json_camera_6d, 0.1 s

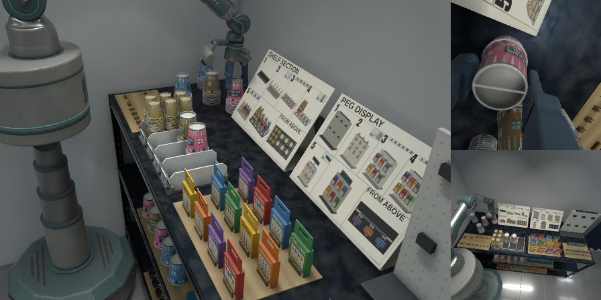R 16 -253 1683, -12 89 45, -87 12 -48, 58. Base. Camera 746, 2 -86 -51
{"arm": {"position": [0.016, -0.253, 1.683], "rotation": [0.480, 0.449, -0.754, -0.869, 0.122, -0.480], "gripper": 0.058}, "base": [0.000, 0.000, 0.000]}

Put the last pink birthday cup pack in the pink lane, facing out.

{"arm": {"position": [0.016, -0.254, 1.682], "rotation": [0.480, 0.449, -0.754, -0.869, 0.124, -0.479], "gripper": 0.055}, "base": [0.000, 0.000, 0.000]}
